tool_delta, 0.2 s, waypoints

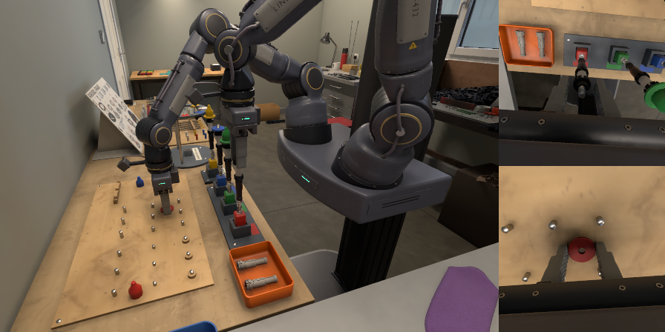R -239 451 641, 0 100 0, -32 0 95, 37. L -25 253 539, 0 100 0, -32 0 95, 34. Base. Camera 1230, 0 45 89, 100 0 0

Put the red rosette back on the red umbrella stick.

R500500500500500499496 L500500501500501500500 B501500500
